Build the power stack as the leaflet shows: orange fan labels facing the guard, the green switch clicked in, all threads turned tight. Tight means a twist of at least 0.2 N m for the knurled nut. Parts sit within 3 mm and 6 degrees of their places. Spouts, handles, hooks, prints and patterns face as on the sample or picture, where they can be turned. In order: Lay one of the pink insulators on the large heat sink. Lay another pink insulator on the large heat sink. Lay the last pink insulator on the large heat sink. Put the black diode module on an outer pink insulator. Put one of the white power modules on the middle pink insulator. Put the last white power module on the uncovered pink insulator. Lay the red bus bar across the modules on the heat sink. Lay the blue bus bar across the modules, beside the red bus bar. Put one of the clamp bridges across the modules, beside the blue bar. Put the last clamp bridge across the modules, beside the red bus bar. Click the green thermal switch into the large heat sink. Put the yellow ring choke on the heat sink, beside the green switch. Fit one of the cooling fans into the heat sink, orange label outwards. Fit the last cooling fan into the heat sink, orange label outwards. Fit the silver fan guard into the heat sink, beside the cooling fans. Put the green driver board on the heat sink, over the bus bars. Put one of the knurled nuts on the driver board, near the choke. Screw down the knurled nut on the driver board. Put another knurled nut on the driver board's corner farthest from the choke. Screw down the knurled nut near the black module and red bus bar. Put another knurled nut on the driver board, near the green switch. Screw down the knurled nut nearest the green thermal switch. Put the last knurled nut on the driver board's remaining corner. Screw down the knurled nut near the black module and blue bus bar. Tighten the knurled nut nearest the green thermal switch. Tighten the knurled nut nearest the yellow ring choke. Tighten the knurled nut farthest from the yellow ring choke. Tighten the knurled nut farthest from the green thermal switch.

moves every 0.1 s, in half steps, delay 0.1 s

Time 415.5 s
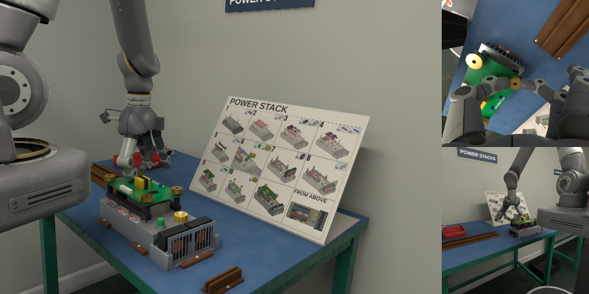C514 R452572465500600500526500596016t500479657i530606670m500518659r470608670e441422408

R500496500i500492505m500469480r500498501
hold
hold
R500496500500506500500t500519489r500497501
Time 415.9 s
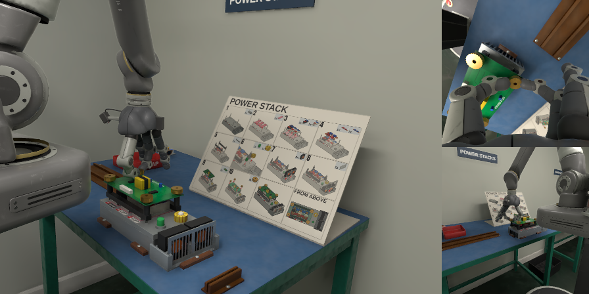C514 R452571465500600500526500596016t500479657i530599675m500518659r470606671e441422408

R500496500500528500500
R500498500500548500500m500470481r500496502
R500498500500556500500r500494503
R500496500500556500500t500518489m500471481r500494503
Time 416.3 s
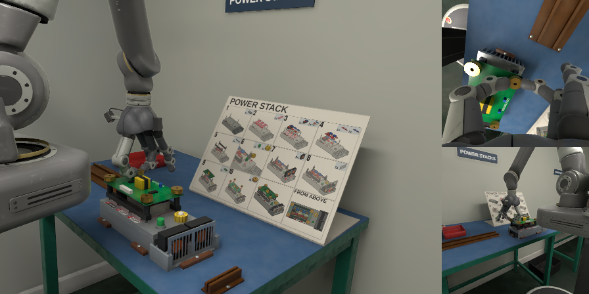C514 R452571464500600500555500584016t500479657i530598675m500518659r470601674e439422409

R498496500500556500500e496498498
R498498500500556500500r500497501
R500498500500554500500r500497501
R498496500500554500500
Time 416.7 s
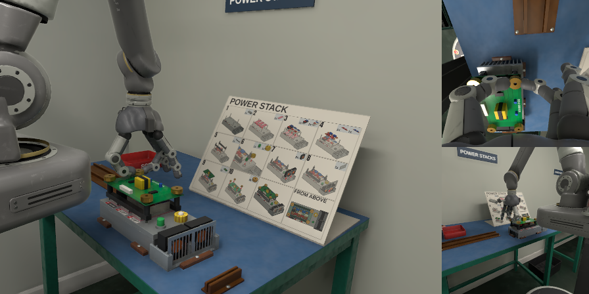C514 R452571464500600500585500553016t500479657i530598675m500518659r470596676e438421409

R500496500500556500500
R500498500500556500500
R498498500500556500500
R500496500500556500500
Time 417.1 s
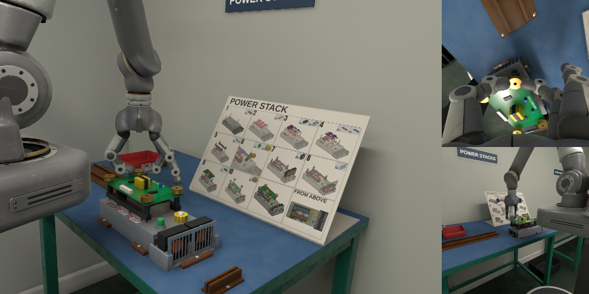C514 R452572464500600500599500511016t500479657i530598675m500519660r470595676e436421410

R500496500500554500500
R500498500500548500500
R500496500500526500500
hold
